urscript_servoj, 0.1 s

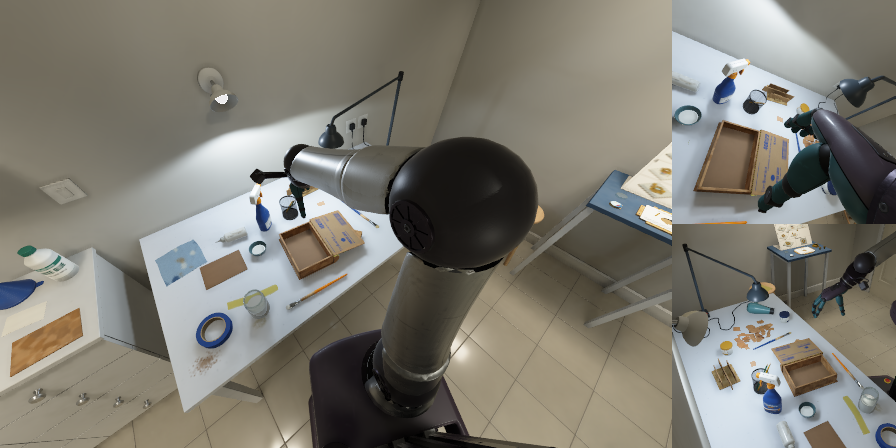R joints -17 11 2 104 -22 32 34, 536 138 372, 0 0 -100, 100 0 0, 96, tips 15 -12 123, 21 106 124, 4 106 125, -13 107 122, -28 104 102. Torso joints 726. Base. Camera 16 139 849, 64 -14 -76, -21 -98 0
servoj([-0.2991, 0.1856, 0.0276, 1.8165, -0.3837, 0.5534, 0.5915])
rq_move(0)
set_thumb([0.015, -0.012, 0.123])
set_index([0.021, 0.106, 0.124])
set_middle([0.004, 0.106, 0.125])
set_ring([-0.013, 0.107, 0.122])
set_little([-0.028, 0.104, 0.102])
set_torso([0.726])
set_base([0.000, 0.000, 0.0000])

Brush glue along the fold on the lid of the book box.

servoj([-0.2982, 0.1852, 0.0275, 1.8167, -0.3830, 0.5534, 0.5901])
set_base([-0.003, 0.035, -0.1080])
